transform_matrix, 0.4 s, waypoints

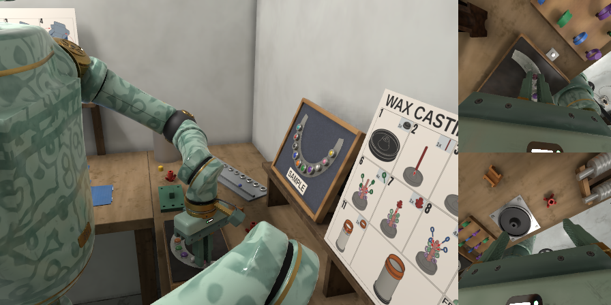R 456 -342 962, 0 0 -100, -8 -100 0, 110. L 374 48 872, 0 -1 -100, -73 -69 0, 11. Base. Camera 417 -594 1394, 2 92 -39, 100 -1 1
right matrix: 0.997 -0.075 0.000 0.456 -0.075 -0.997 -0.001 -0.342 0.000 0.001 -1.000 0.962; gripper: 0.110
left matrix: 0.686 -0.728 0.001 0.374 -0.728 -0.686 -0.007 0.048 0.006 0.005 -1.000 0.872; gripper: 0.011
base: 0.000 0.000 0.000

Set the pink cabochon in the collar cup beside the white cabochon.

left matrix: 0.686 -0.728 0.001 0.374 -0.728 -0.686 -0.008 0.048 0.006 0.004 -1.000 0.872; gripper: 0.026
